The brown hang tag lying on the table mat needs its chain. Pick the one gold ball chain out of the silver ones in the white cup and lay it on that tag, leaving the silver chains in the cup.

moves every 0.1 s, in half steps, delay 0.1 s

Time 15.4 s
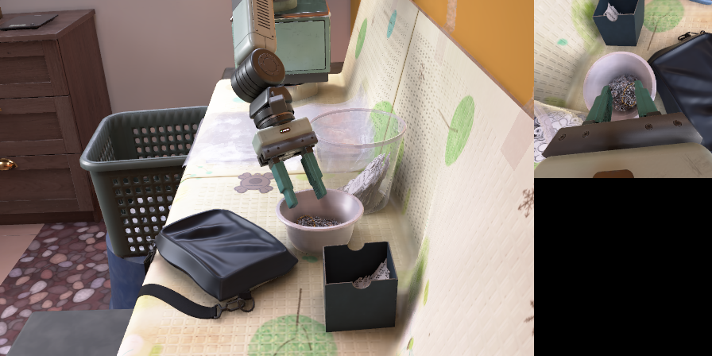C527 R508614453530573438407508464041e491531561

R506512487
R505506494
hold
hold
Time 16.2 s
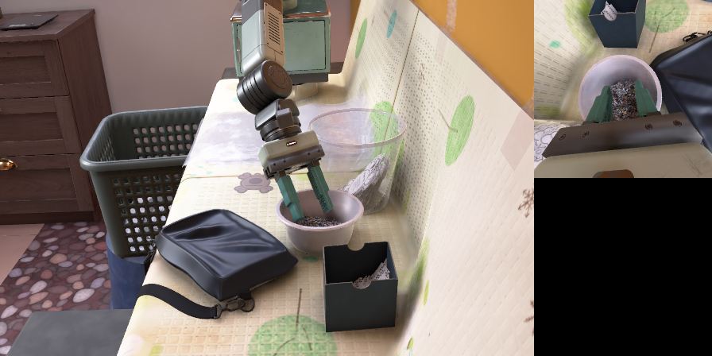C527 R510617450529572438407508465041e494540560

R500506500502502501467
R502512501
R503516504502504501500
R503518504502504501500
R504518502
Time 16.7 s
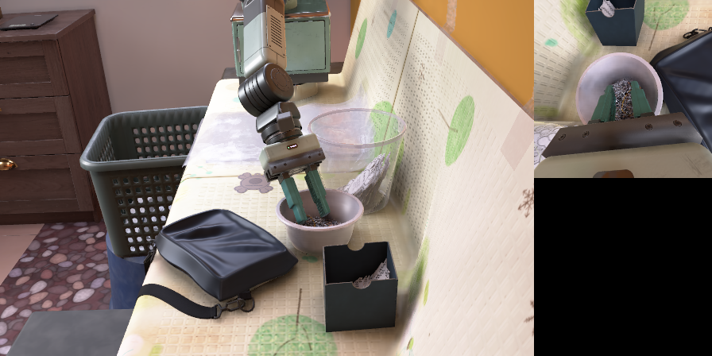C527 R510619450528573438406508466030e495541560

R502516501
R500508500
R500508500
hold
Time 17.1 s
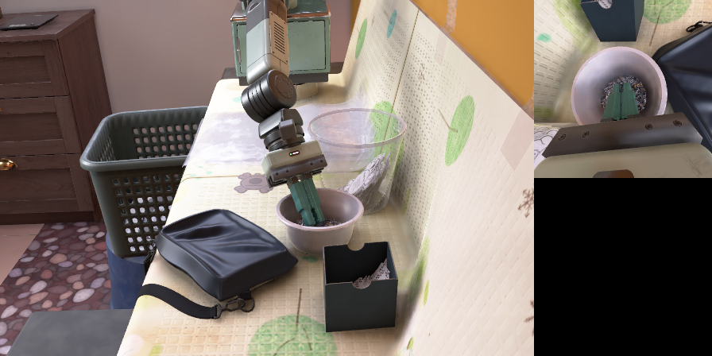C527 R510622450527574438406508467005e496544561

hold
hold
R500500500500502500495
hold
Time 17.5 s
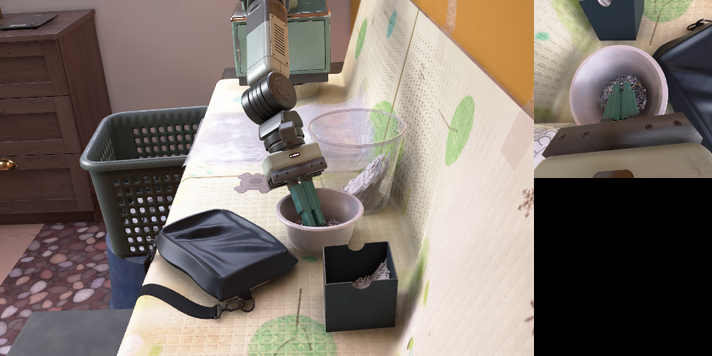C527 R510623450527574438406508468005e496545561

R500500500500500500500
hold
hold
hold
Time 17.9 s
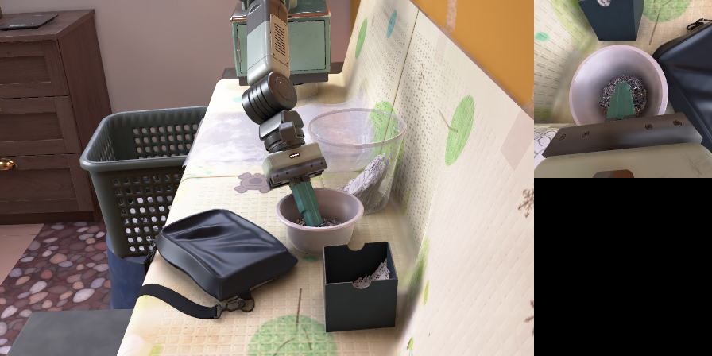C527 R510623450527574438406508468000e496545561

hold
hold
hold
R498492499
R496484498
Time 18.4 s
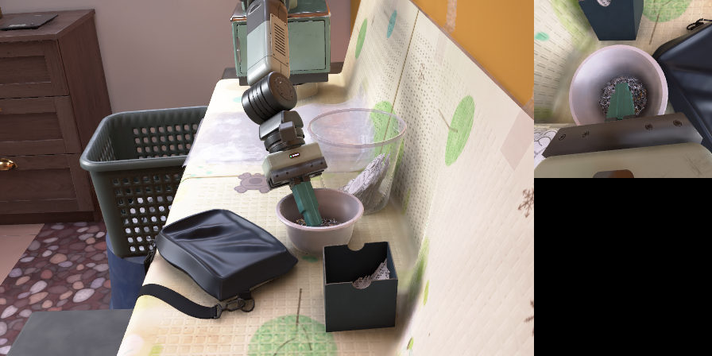C527 R510623450527574438406508468000e496545561

R495476497
R494472499
R489462495
R487456494
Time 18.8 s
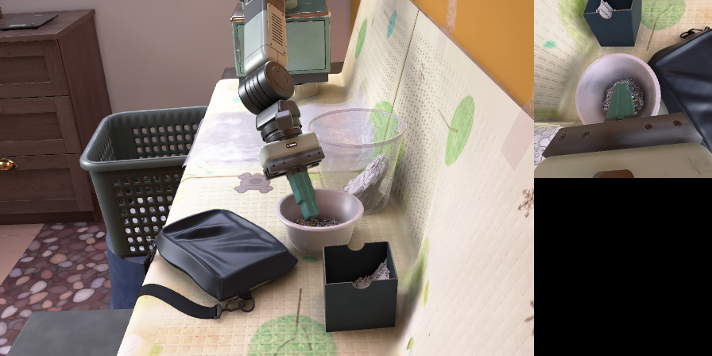C527 R509617450527574438406508468000e495540560

R485442493
R485436495
R485430495
R485424493
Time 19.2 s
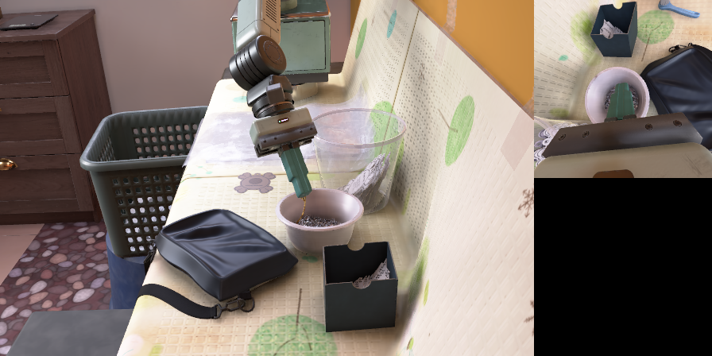C527 R506605449527574438406508468000e494532560

R489432495
R491442496
R495460497
R496476498
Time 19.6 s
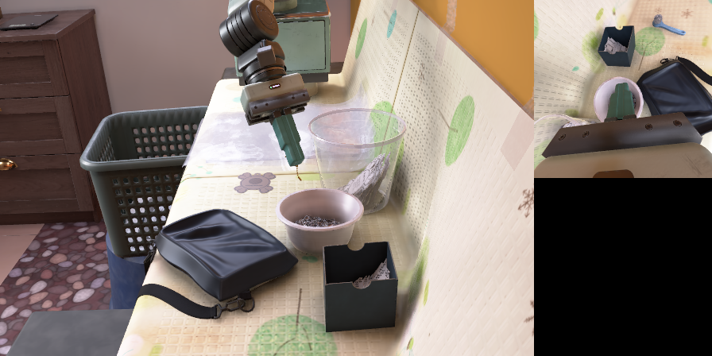C527 R504591447527574438406508468000e494523561

R500488500
hold
R500500500
hold
